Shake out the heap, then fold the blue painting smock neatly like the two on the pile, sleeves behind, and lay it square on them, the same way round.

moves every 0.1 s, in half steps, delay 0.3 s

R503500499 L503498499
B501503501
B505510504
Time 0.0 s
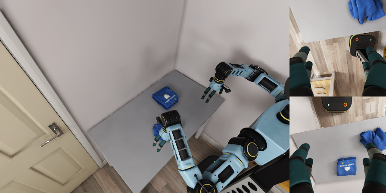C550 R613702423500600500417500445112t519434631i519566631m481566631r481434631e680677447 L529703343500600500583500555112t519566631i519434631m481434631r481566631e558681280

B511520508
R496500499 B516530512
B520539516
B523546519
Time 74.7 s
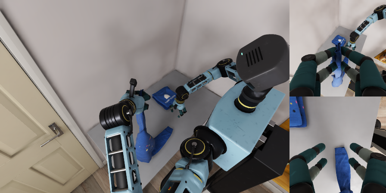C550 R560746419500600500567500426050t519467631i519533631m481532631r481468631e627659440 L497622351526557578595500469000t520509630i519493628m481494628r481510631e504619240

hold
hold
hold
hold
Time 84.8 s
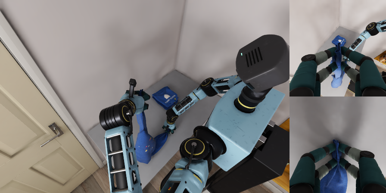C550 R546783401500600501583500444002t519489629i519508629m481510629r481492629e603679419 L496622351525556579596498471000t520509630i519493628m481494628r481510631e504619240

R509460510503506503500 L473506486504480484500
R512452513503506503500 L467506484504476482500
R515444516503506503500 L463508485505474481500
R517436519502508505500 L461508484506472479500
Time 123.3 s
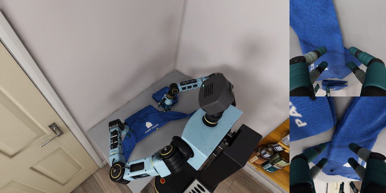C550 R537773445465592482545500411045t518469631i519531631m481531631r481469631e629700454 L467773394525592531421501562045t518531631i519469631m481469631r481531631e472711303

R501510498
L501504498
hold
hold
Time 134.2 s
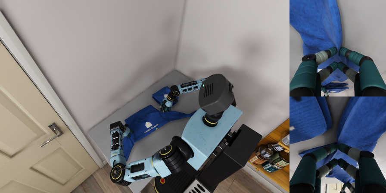C550 R538774443465592483545501411000t518492629i519508629m481506628r481494628e631701453 L468774392524592531421500562000t518509630i519493629m481494629r481506629e472712301

R517466476t500513494i500481490m500484492r500516492 L517464476t500487494i500519490m500518490r500482490
R512476483t500515493i500478488m500482490r500519490 L512476483t500485492i500522487m500521487r500479487
R508486490t500514493i500480489m500484491r500517491 L508488490t500483491i500525485m500524485r500476485
R504494495t500508497i500488495m500492496r500508496 Lt500488494i500517491m500517491r500484491
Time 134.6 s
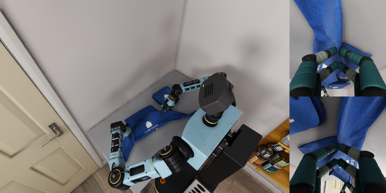C550 R541767439464592483545501411000t518492630i519508629m481506628r481494628e635698453 L471767388524592531421500562000t518509630i519493629m481495629r481506629e471709296

Lt500492497i500511495m500510495r500490495
L501498498
hold
Rm500491496 Lr500489495
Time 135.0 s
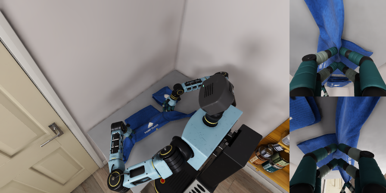C550 R542764437465592483545500411000t518492630i519508629m481505628r481495628e636696453 L472764386524592531421500562000t518509630i519493629m481495629r481505629e471707294

Rr500509496
Lm500511495
hold
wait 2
Lm500512494
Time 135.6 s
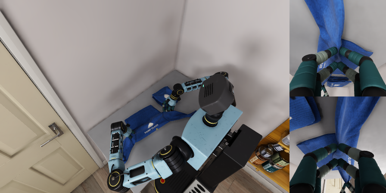C550 R542764437465592482545500411000t518492630i519508630m481506629r481494629e636696453 L472764386525592531421500562000t518509630i519493630m481494630r481506629e471707294

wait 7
Ri500487494
hold
hold
hold
hold
hold
hold
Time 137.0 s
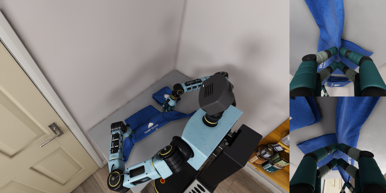C550 R542764437465592482545500411000t518492630i519508630m481506629r481494629e636696453 L472764386525592531421500562000t518509630i519493630m481494630r481506629e471707294

hold
hold
hold
hold
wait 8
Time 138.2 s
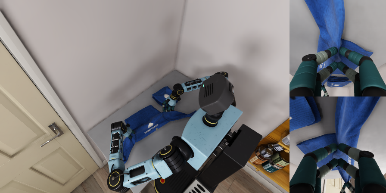C550 R542764437465592482545500411000t518492630i519508630m481506629r481494629e636696453 L472764386525592531421500562000t518509630i519493630m481494630r481506629e471707294

hold
hold
hold
hold
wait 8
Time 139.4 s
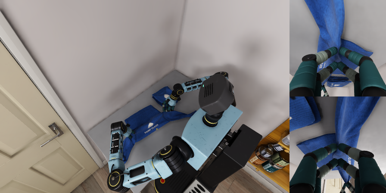C550 R542764437465592482545500411000t518492630i519508630m481506629r481494629e636696453 L472764386525592531421500562000t518509630i519493630m481494630r481506629e471707294

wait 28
R503496497 L503496497
R512482483 L514482484
R524466468501500498500 L525466466
R536462453 L537460451
R545468440t500509496i500485493m500489495r500511495 L545468440t500489495i500515492m500515492r500486492
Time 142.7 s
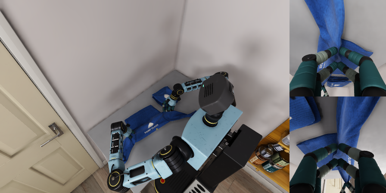C550 R542764437465592482545500411000t518492630i519509630m481506629r481494629e636696453 L472764386525592531421500562000t518509630i519493630m481494630r481506629e471707294

R562490416t500511495i500482491m500486493r500514493 L561490418t500487494i500518490m500518490r500483490
R578516394500500500500t500513494i500479489m500483491r500517491 L578516394t500485493i500521488m500521488r500480488
R591554377t500512494i500481490m500485492r500515492 L591554377t500483491i500524486m500523485r500477486
R589584377t500508497i500487494m500491496r500509496 L591584376t500482490i500526484m500526483r500475484
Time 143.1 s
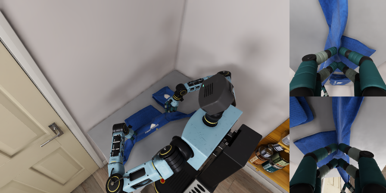C550 R547759430465592483545501411000t518492630i519509630m481506629r481494629e641694452 L477759380524592531421500561000t518509630i519493630m481494630r481506629e471702286

R569596404 L573596403t500481489i500528482m500527482r500473482
R546588438t500510495i500483492m500488494r500512494 L546590438
R523562472t500513494i500480490m500484492r500516492 L523564470
R508536488t500515492i500477487m500481489r500519489 L508538488
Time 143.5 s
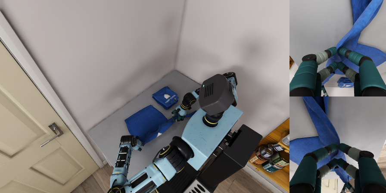C550 R561766412465592484545501411000t518493630i519509630m481505629r481494629e648695449 L491766361524592531421499561000t518509630i519493629m481495629r481505629e475691271

R503516497t500517491i500474485m500479487r500521487 L504516495499500502500
Rt500512495i500482491m500486493r500514493 Lt501486493i500521488m500520488r500481489
Rt500508497i500486494m500491496r500509496 Lt501492497i500512495m500511495r500489495
R503500499
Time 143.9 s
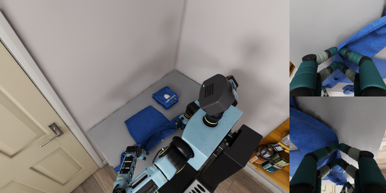C550 R566778404465592483545501411000t519493630i519509630m481505629r481495629e649700446 L496778353525592531421500562000t518509630i519493629m481495629r481505629e477692269

Rt500509496m500490495r500510495
Ri500485493 Lt500491496m500512494
hold
hold
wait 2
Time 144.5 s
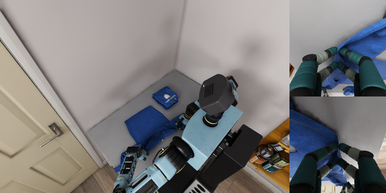C550 R566779404465592483545501411000t519493630i519509631m481506629r481494629e649700446 L496779353524592531421500562000t518509630i519493630m481494630r481506629e477692269

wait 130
Rt500507497i500487494m500492496r500508496 Lt500493497i500510495m500510495r500490495
Rt500498499i500498497m500502499r500498499 Lt500501499i500500498m500499498r500501499
Rt500487500i500511500m500514501r500486501 Lt500512501i500487501m500486501r500514502
Rt500482501i500517501m500519502r500481502 Lt500516501i500482502m500481502r500519502
Rt500484501m500517502 Lt500515501i500483502m500483502
Rt500492501 Lt500507500
Li500496500r500505500
hold
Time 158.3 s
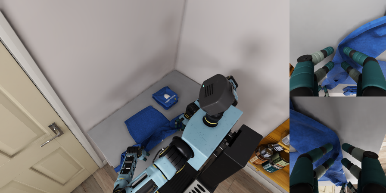C550 R566779404465592483545501411024t519479631i519519631m481519630r481481630e649700446 L496779353524592531421500562024t518521631i519481631m481482631r481518631e477692269

L501496498
R501496498 L501494498498500499500
R500490500499502497500 L500488500
R499482502496502492500 L500480500494500498500
R499474502495502490500 L498472499492500499500
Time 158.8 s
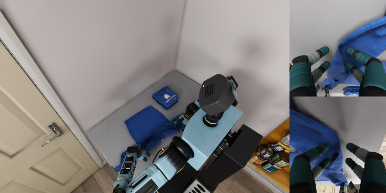C550 R566779404465592483545501411035t519474631i519525631m481525631r481475631e649700446 L496779353524592531421500562035t518525631i519475631m481475632r481526631e477692269

R497466501494504487500 L498462499488500498500
R495462502493504485500e479488516 L496456501485500499500
R494460506493506483500 L497454501484498498500
R490462509492506480500 L497456503482498498500
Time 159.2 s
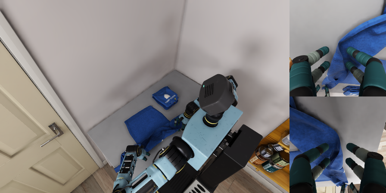C550 R566776404468593482544498410035t519474631i519525631m481525631r481475631e648700447 L496776353525593529421502562035t518525631i519475631m481475632r481526631e477691269

R490464509492506480500 L495464507481498495500
R488468509492504480500 L499470510481498495500
R487472508492504482500 L499474515480498497500
R482476508492504482500 L501476520478500496500
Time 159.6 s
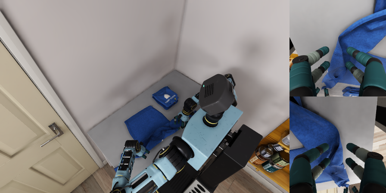C550 R565770405476595479541490409035t519474631i519526631m481525631r481475631e644698449 L495768353525595520421508560035t518525631i519475631m481474632r481526631e476691270

R478478509492506482500 L504478525478500496500
R473478510492506482500 L506480532478500496500
R471478509492506482500 L510482538478498496500
R467480509492506482500 L512484543478498496500
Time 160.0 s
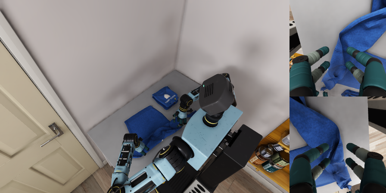C550 R563765407486596475536481409035t519474631i519526631m481525631r481475631e639698452 L495764355527596509420517558035t518525631i519475631m481474632r481526631e474696275

R465482509492504482500 L515486548480498497500e490540588
R463486508492504482500 L515488552479498499500
R463488508493504483500 L515490552481500500500
R466492507493504485500 L514492550482500498500
